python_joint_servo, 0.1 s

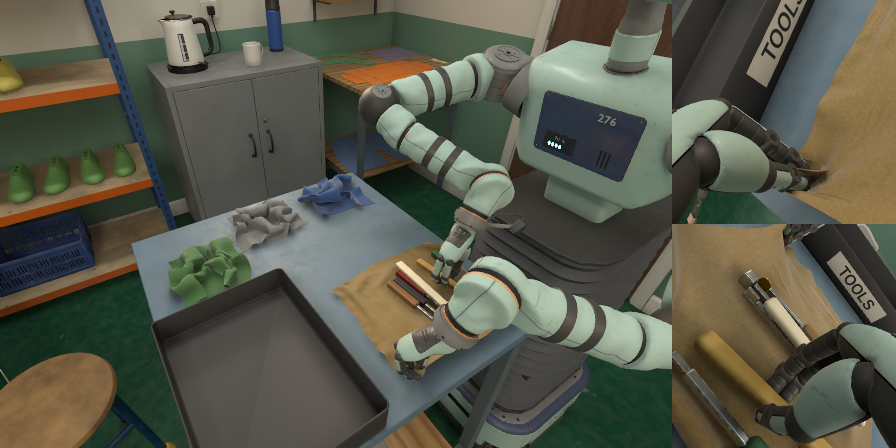R joints 90 36 -96 126 66 -103 145, 398 -18 16, 0 0 -100, 99 12 0, 11, tips 13 29 104, 18 52 105, 4 52 105. L joints 55 26 -28 84 67 -98 44, 599 111 25, -13 6 -99, -90 42 14, 0, tips 14 -36 106, 20 -43 106, 6 -40 106. Torso joints 202. Base. Camera 881 332 576, -42 -68 -60, -85 53 -1
right.servo_j([1.563, 0.620, -1.684, 2.200, 1.159, -1.790, 2.524])
right.gripper.move(0.011)
right.move_thumb(0.013, 0.029, 0.104)
right.move_index(0.018, 0.052, 0.105)
right.move_middle(0.004, 0.052, 0.105)
left.servo_j([0.955, 0.454, -0.483, 1.465, 1.169, -1.709, 0.770])
left.gripper.move(0.000)
left.move_thumb(0.014, -0.036, 0.106)
left.move_index(0.020, -0.043, 0.106)
left.move_middle(0.006, -0.040, 0.106)
torso.move(0.202)
base.move(0.000, 0.000, 0.000)

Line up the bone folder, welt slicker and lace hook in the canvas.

right.servo_j([1.570, 0.624, -1.678, 2.203, 1.170, -1.789, 2.521])
right.gripper.move(0.000)
right.move_thumb(0.015, 0.047, 0.098)
right.move_index(0.018, 0.040, 0.101)
right.move_middle(0.004, 0.045, 0.102)
left.servo_j([0.955, 0.454, -0.483, 1.465, 1.170, -1.709, 0.769])
left.move_thumb(0.015, -0.062, 0.095)
left.move_index(0.015, -0.026, 0.098)
left.move_middle(0.004, -0.032, 0.101)
